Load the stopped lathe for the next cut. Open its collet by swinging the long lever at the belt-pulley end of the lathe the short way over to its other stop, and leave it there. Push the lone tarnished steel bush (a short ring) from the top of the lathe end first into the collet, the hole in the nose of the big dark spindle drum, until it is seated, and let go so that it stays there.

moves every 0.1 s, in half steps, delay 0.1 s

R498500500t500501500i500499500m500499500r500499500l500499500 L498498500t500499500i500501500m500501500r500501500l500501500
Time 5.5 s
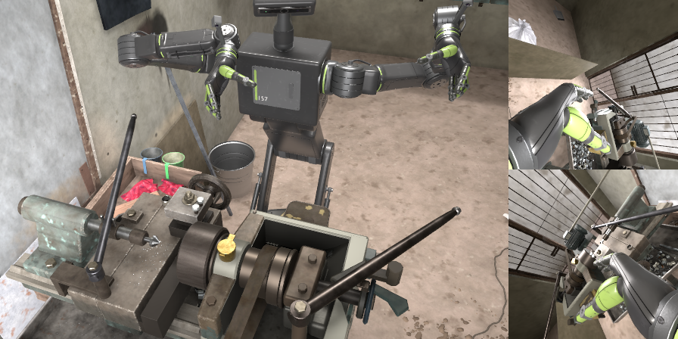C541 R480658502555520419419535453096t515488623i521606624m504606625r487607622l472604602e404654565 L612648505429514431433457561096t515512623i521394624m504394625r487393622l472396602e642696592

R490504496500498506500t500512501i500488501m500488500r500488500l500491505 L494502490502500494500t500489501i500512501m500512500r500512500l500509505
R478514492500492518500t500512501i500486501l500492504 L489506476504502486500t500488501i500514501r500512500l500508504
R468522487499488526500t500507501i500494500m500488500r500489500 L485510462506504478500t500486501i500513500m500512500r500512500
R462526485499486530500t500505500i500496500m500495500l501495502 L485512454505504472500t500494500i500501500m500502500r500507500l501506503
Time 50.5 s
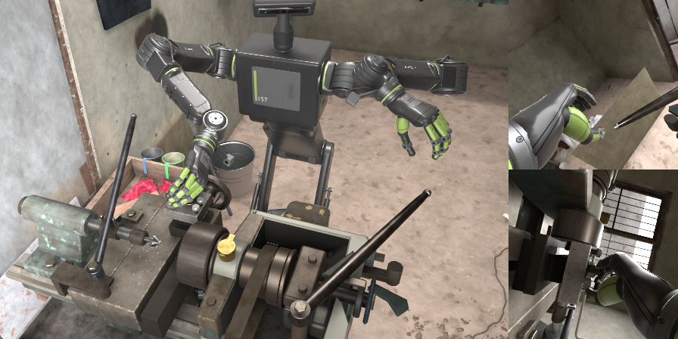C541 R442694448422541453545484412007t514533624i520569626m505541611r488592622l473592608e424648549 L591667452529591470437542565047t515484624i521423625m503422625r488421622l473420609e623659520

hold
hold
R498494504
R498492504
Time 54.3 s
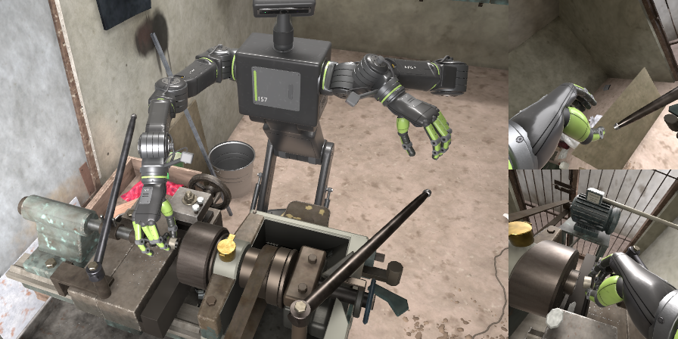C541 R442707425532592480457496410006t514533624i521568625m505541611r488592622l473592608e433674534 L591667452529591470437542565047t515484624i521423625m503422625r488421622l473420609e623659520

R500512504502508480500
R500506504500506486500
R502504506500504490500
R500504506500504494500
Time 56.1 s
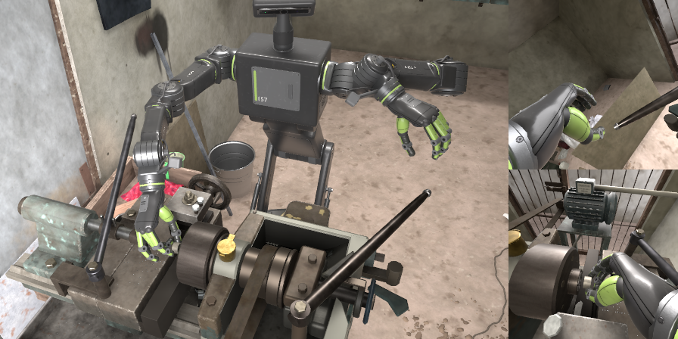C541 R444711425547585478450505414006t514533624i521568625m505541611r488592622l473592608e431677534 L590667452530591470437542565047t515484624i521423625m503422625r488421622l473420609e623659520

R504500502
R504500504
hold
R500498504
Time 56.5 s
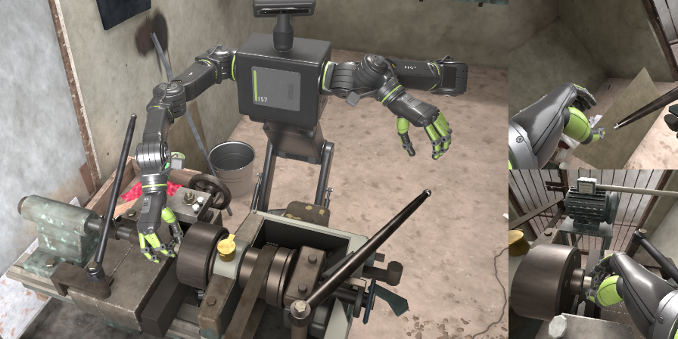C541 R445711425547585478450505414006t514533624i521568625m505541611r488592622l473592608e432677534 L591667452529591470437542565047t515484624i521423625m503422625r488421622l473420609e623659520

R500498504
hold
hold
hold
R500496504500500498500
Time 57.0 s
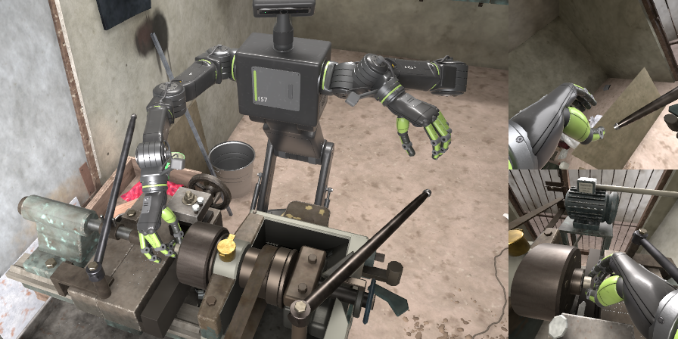C541 R445711425547585478450505414006t514533624i521568625m505541611r488592622l473592608e432677534 L590667452530591470437542565047t515484624i521423625m503422625r488421622l473420609e623659520

R502496504
hold
R502498504498500498500
R504498502
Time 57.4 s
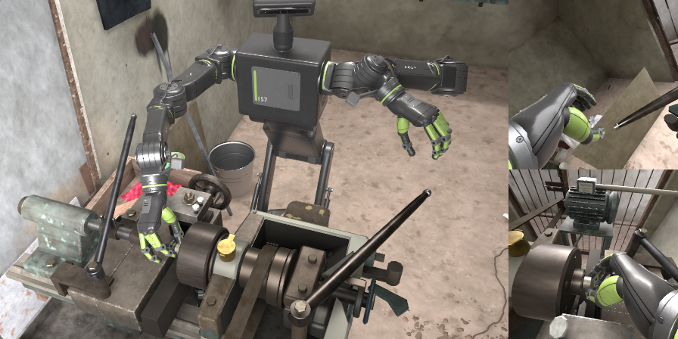C541 R445711425547585478450505414006t514533624i521568625m505541611r488592622l473592608e432678534 L590667452529591470437542565047t515484624i521423625m503422625r488421622l473420609e623659520

hold
R506496502
hold
R508496502t502503501i500499500
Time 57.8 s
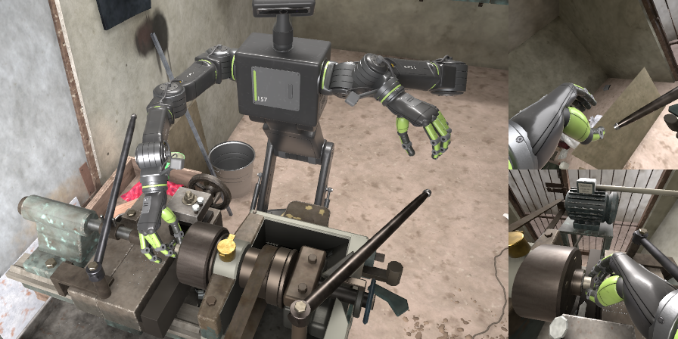C541 R445711424548585477449505414006t514533624i521568625m505541611r488592622l473592608e432678533 L590667452530591470437542565047t515484624i521423625m503422625r488421622l473420609e623660520

R500498504t503505501i500498500
Rt505509500i500497500
R496498506t505512498i500494499
Rt504512496i500491498
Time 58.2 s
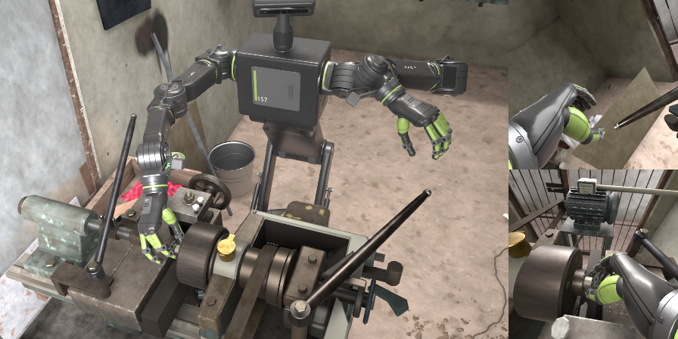C541 R446711424548585477450505414007t515534626i521570626m505541612r488592622l473592608e433678533 L591667452529591470437542565047t515484624i521423625m503422625r488421622l473420609e623660520

Rt502506497i500489497
hold
R498496506
R492494510500498502500
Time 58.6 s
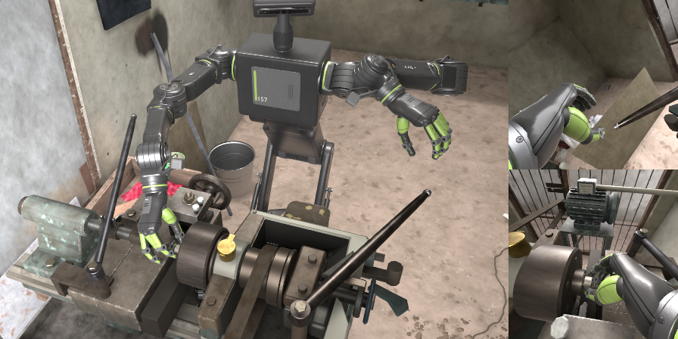C541 R446711424548585477450505414007t516533625i522569626m505541612r488592622l473592608e432678533 L591667452529591470437542565047t515484624i521423625m503422625r488421622l473420609e623659520

R486492510500498504500
R488488508500496508500
R494484506500492516500
R496478506499488524500
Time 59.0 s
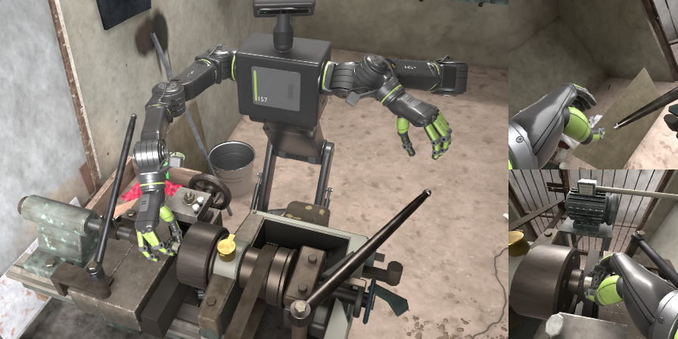C541 R444710425546586478451504413007t516532625i522568625m505541612r488592622l473592608e431677534 L590667452529591470437542565047t515484624i521423625m503422625r488421622l473420609e623659520

R498474508499486530500
R496472510499486534500
R496472512499486534500
R496472514499486534500
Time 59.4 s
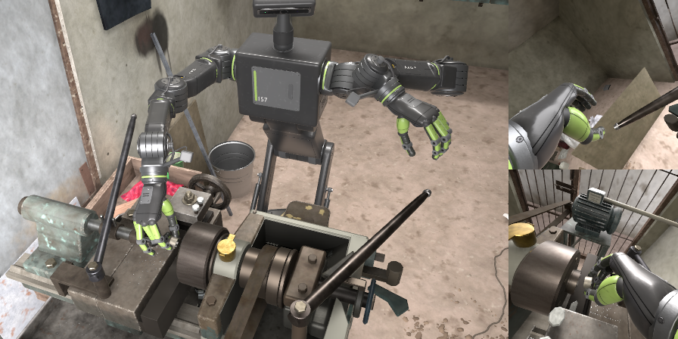C541 R442705426529594481460494408007t516532625i522568625m505541612r488592622l473592608e434673534 L591667452529591470437542565047t515484624i521423625m503422625r488421622l473420609e623659520

R496474516499486534500
R498474518499484534500
R498474520499486534500
R500476520499486534500
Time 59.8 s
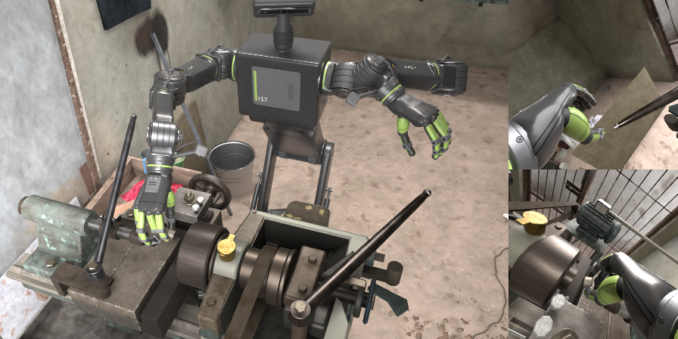C541 R441700428506598483473485405007t516532625i522568625m505541612r488592622l473592608e433667535 L591667452529591470437542565047t515484624i521423625m503422625r488421622l473420609e623659520

R500476522501486534500
R500478522501486534500
R501480524499486534500
R503484524499486534500
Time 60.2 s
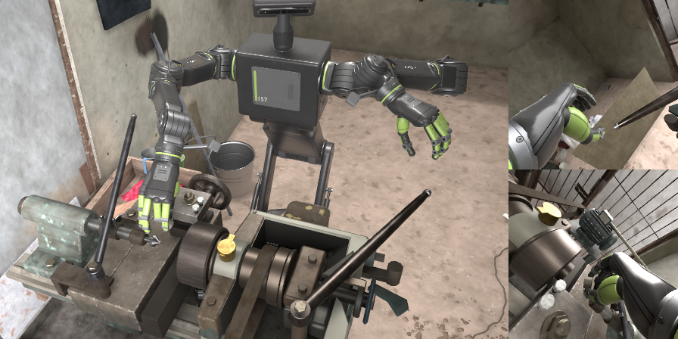C541 R440695432482597482488480403007t516532625i522568625m505541612r488592622l473592608e431662538 L591667452529591470437542565047t515484624i521423625m503422625r488421622l473420609e623659520

R501484526499486534500
R503486526499486534500
R505490528499486534500
R505494530499486534500
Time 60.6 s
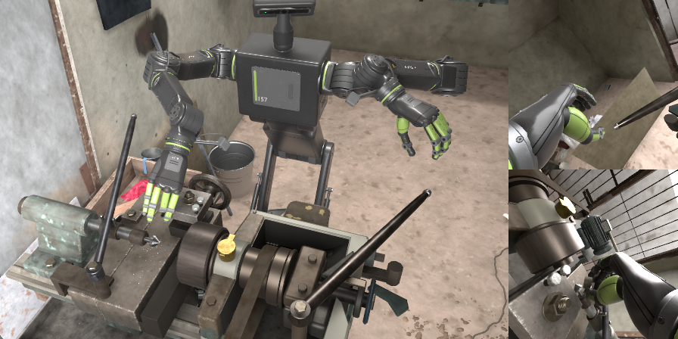C541 R440692436460589478504477403007t516532625i522568625m505541612r488592622l473592608e428656542 L591667452529591470437542565047t515484624i521423625m503422625r488421622l473420609e623659520

R503496530499486534500
R505500530499488534500
R505502530499488534500
R505506530499488532500
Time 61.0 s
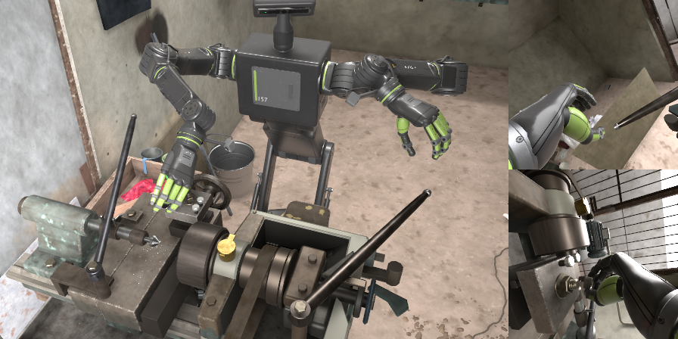C541 R441691442441576472519479404007t516532625i522568625m505541612r488592622l473592608e426652545 L591667452529591470437542565047t515484624i521423625m503422625r488421622l473420609e623659520

R505506528499490528500
R504506522498492522500
R502506518500494518500
R502506512500496512500
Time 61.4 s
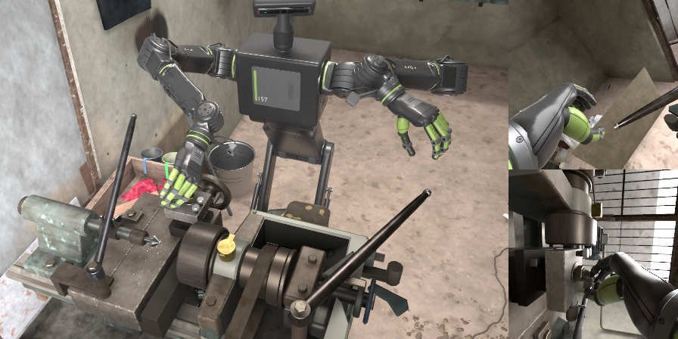C541 R441692447429562466531484406007t516532625i522568625m505541612r488592622l473592608e425649548 L591667452529591470437542565047t515484624i521423625m503422625r488421622l473420609e623659520

R502504508500498508500
R500500506
hold
hold
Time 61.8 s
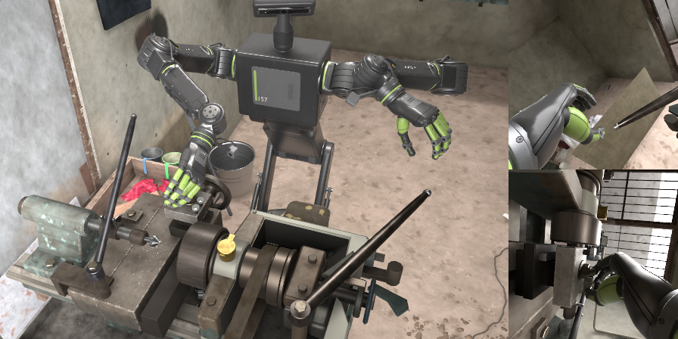C541 R442693448426557464534486407007t516532625i522568625m505541612r488592622l473592608e425649548 L591667452529591470437542565047t515484624i521423625m503422625r488421622l473420609e623659520

hold
hold
R498498502
hold
R498498502
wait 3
R500500504
R500504502502500500500
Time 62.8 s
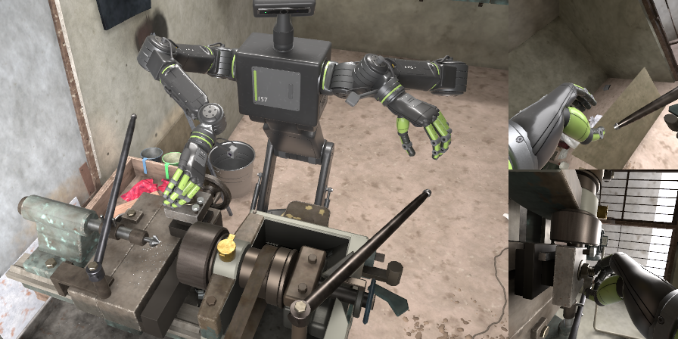C541 R442693448426557465534486407007t516532625i522568625m505541612r488592622l473592608e425649548 L591667452529591470437542565047t515484624i521423625m503422625r488421622l473420609e623659520

R500504502504500498500
R500502502
hold
R500500504
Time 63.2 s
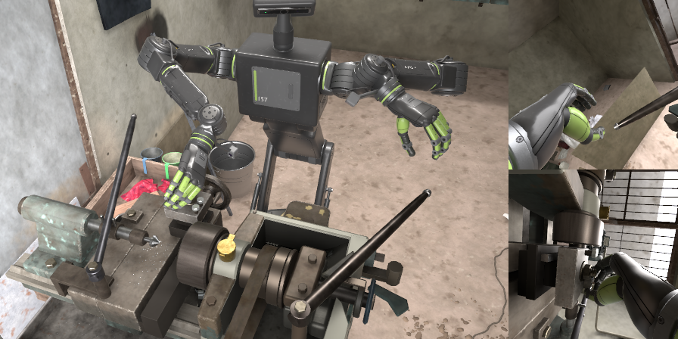C541 R442694448426558466534488407007t516532625i522568625m505541612r488592622l473592608e425649547 L591667452529591470437542565047t515484624i521423625m503422625r488421622l473420609e623659520

R500500504
hold
R498500502
R498502502
hold
R498498502
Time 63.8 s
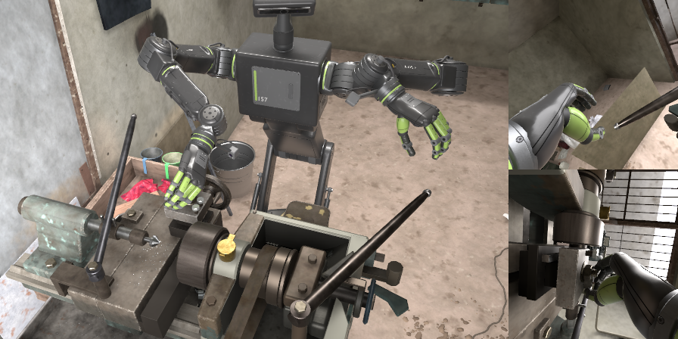C541 R442694448426558466534487407007t516532625i522568625m505541612r488592622l473592608e425649547 L591667452529591470437542565047t515484624i521423625m503422625r488421622l473420609e623659520

hold
R498498504
R498498504
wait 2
Rt499492500i500508500
Rt498487499i500510500
Rt498483498i500510499
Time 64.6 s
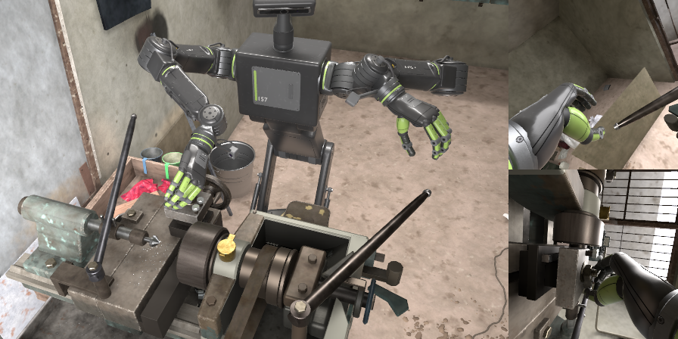C541 R442694448426558466534488407009t516531625i522569625m505541612r488592622l473592608e425649547 L591667452530591470437542565047t515484624i521423625m503422625r488421622l473420609e623659520

Rt499495499i500506499
Rt501505500i499500500
Rt501509501i499498501
hold
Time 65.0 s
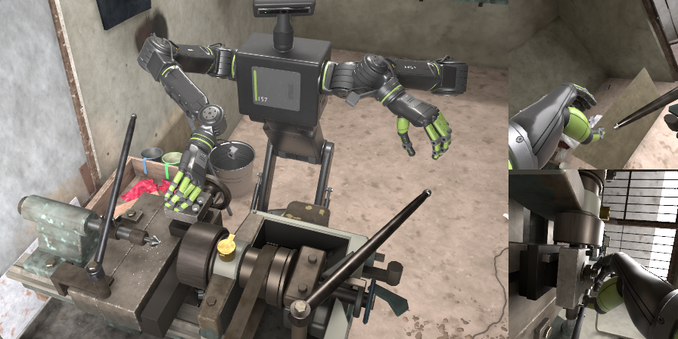C541 R442694448426558466534488407024t514521624i522579625m505541612r488592622l473592608e425649547 L591667452529591470437542565047t515484624i521423625m503422625r488421622l473420609e623659520

hold
Ri500499500
Rt500501500
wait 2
R500496506494494512500
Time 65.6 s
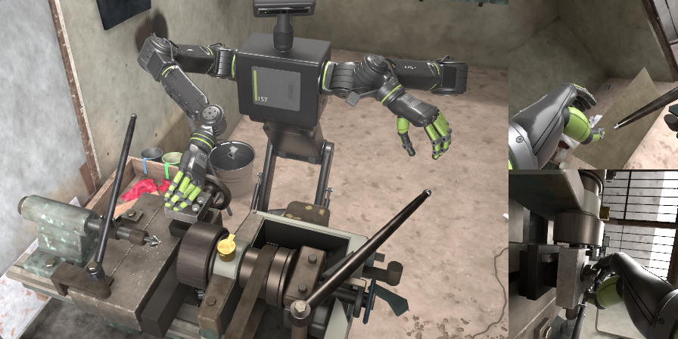C541 R442694448426558466534488407017t515527624i521577625m505541612r488592622l473592608e425649547 L591667452529591470437542565047t515484624i521423625m503422625r488421622l473420609e623659520

R500496508489488524500
R500500510489486526500
R500500508490488522500
R500500506494494512500
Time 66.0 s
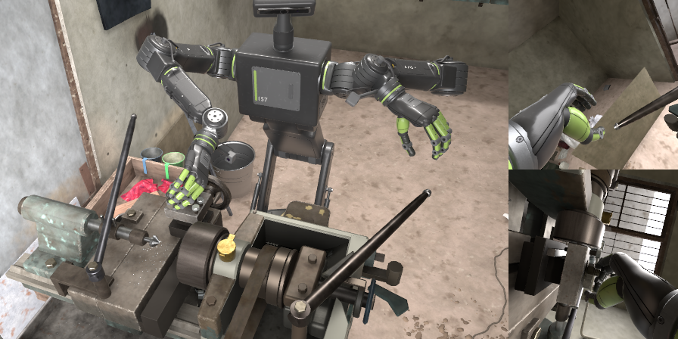C541 R442694448422544456543488411016t515527624i521577625m505541612r488592622l473592608e425649548 L591667452529591470437542565047t515484624i521423625m503422625r488421622l473420609e623659520

R500498504496498504500
hold
R498498502500500500500
hold
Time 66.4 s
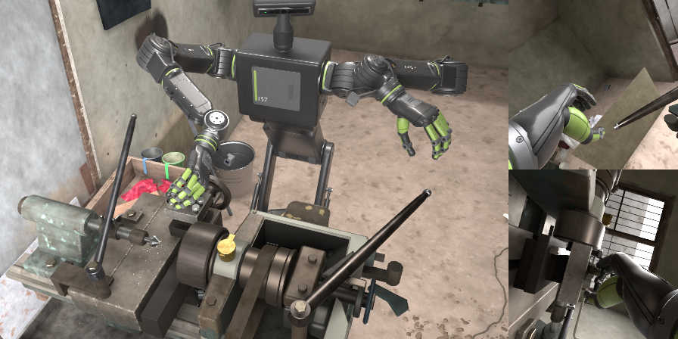C541 R443694448421540454545487412016t515527624i521577625m505541612r488592622l473592608e424649548 L591667452529591470437542565047t515484624i521423625m503422625r488421622l473420609e623659520

hold
R496498502
R494498502
hold
hold
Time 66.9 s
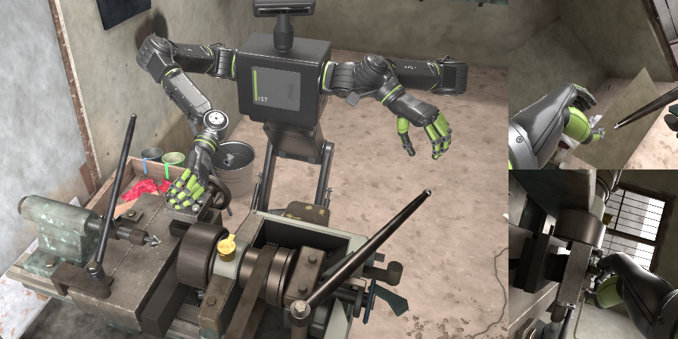C541 R442694448421540454545487412016t515527624i521577625m505541612r488592622l473592608e424649548 L591667452529591470437542565047t515484624i521423625m503422625r488421622l473420609e623659520

hold
Rt500508500i500491500
hold
hold
Rt500504499i500495499
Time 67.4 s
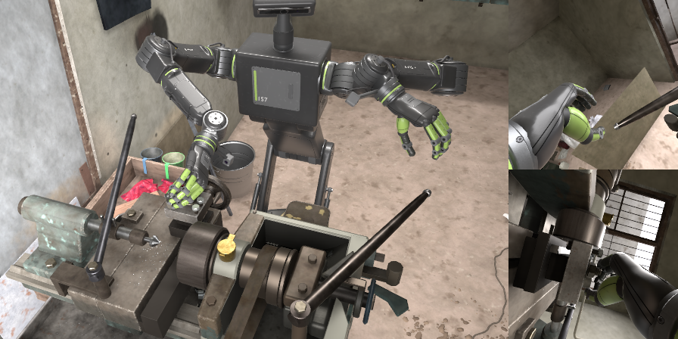C541 R442694448421540454545487412008t515533625i521570626m505541612r488592622l473592608e424649548 L591667452529591470437542565047t515484624i521423625m503422625r488421622l473420609e623659520

Rt500506499i499492499
Rt501509497i499490498
Rt502513496i499488498
Ri499487497
